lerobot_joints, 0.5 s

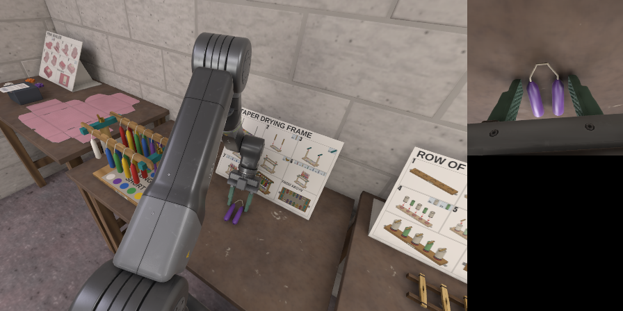R joints -17 63 77 3 64 5, 512 83 15, -41 -8 -91, 18 -98 0, 56. Torso joints 448. Base. Camera 34 -148 649, 69 39 -61, 54 -84 8
{"j1.pos": -17.2, "j2.pos": 62.8, "j3.pos": 77.5, "j4.pos": 3.1, "j5.pos": 64.5, "j6.pos": 4.8, "grip.pos": 51, "t1.pos": 448.4, "forward.pos": 0.0, "left.pos": 0.0, "turn_left.pos": 0.0}

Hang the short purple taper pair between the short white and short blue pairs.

{"j1.pos": -17.2, "j2.pos": 61.4, "j3.pos": 78.1, "j4.pos": 3.0, "j5.pos": 64.9, "j6.pos": 5.0, "grip.pos": 39, "t1.pos": 448.5, "forward.pos": 0.0, "left.pos": 0.2, "turn_left.pos": 0.0}
